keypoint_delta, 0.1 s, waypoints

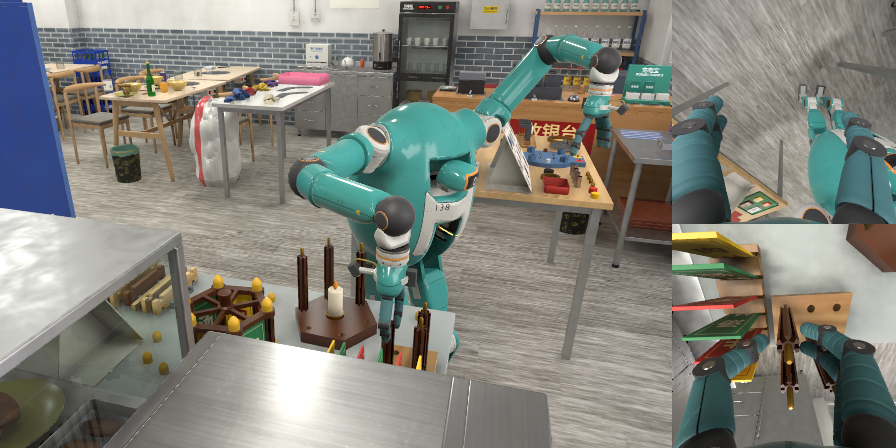R 103 586 866, -1 100 1, 27 -1 96, 35, tips 0 -26 145, 12 26 147, -12 26 146. L 723 386 1476, 0 100 0, -82 0 -57, 126, tips 0 75 145, 12 -74 147, -12 -74 147. Base. Camera 756, 0 39 92, 100 0 0

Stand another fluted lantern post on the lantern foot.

R500508500499500496501500504t500500500i500500500m500501500 L500500500501499500501500500 B500500500
